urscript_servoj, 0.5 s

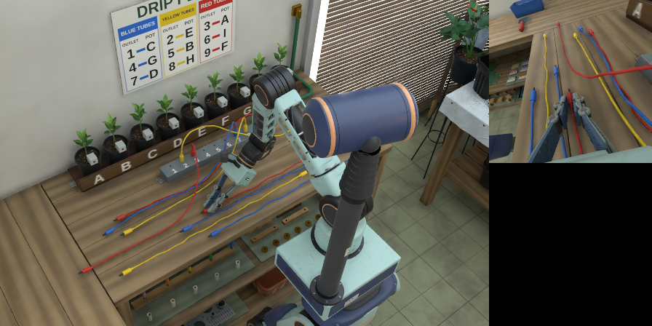R joints -7 51 -14 116 78 58 16, 441 156 23, -1 71 -70, 100 1 0, 13. Torso joints 368. Base. Camera -536 780 1486, 54 -41 -73, -58 -82 4
servoj([-0.1157, 0.8863, -0.2500, 2.0272, 1.3651, 1.0147, 0.2753])
rq_move(232)
set_torso([0.368])
set_base([0.000, 0.000, 0.0000])

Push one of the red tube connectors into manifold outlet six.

servoj([-0.1549, 0.8036, -0.2747, 2.0590, 1.3237, 0.9854, 0.3338])
rq_move(254)
